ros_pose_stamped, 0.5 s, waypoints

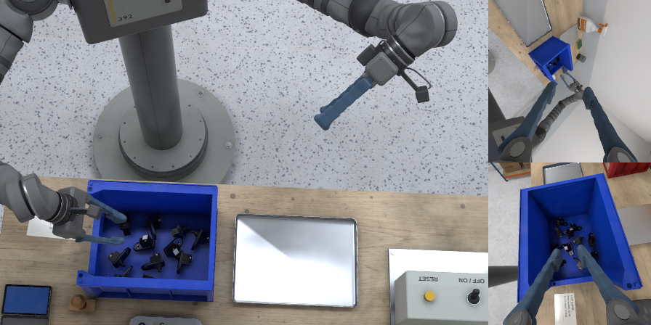R 593 -201 182, 21 55 -81, 94 -34 1, 34. L 579 257 479, 24 -78 -57, 47 -42 78, 60. Camera 1068 -113 1782, -32 13 -94, 30 95 3
right_pose: {position: {x: 0.5926, y: -0.2007, z: 0.1820}, orientation: {x: -0.777, y: -0.547, z: -0.257, w: 0.174}}
right_gripper: {position: 0.0343}
left_pose: {position: {x: 0.5789, y: 0.2567, z: 0.4789}, orientation: {x: 0.844, y: 0.275, z: -0.005, w: 0.461}}
left_gripper: {position: 0.0597}

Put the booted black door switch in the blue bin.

right_pose: {position: {x: 0.5826, y: -0.2289, z: 0.2571}, orientation: {x: -0.779, y: -0.546, z: -0.255, w: 0.176}}
right_gripper: {position: 0.0604}
left_pose: {position: {x: 0.5788, y: 0.2566, z: 0.4790}, orientation: {x: 0.844, y: 0.275, z: -0.006, w: 0.461}}
